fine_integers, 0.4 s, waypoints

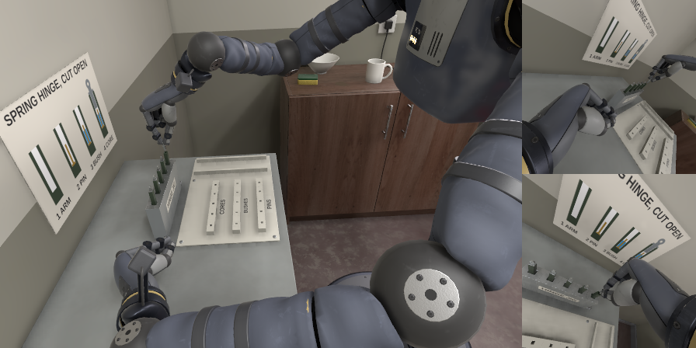R 624 -107 149, 9 -1 -100, 99 -15 9, 0, tips 15 41 125, 16 54 126, 7 44 68, -10 41 60, -22 40 55. L 593 140 69, -37 -86 -34, -92 40 0, 0, tips 13 -39 123, 21 -48 125, 4 -49 125, -12 -51 122, -28 -53 110. Base. Camera 436 547 499, -4 -81 -58, -100 7 -3
62394,-10694,14890,23282,20071,886,0,1503,4053,12497,1625,5376,12594,667,4350,6755,-969,4103,6032,-2161,3996,5458,59255,13987,6909,10987,-16717,7685,0,1320,-3944,12329,2145,-4802,12483,379,-4935,12470,-1230,-5085,12176,-2763,-5306,10959,0,0,0

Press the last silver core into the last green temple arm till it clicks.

62420,-10708,14515,23282,20068,890,0,1597,4659,12319,1721,4708,12389,664,4346,6790,-977,4071,6057,-2129,3949,5479,59240,13980,6918,10986,-16718,7685,0,1432,-4217,12276,2172,-5014,12488,390,-4933,12393,-1229,-5117,12171,-2747,-5354,10959,14,-1,-2
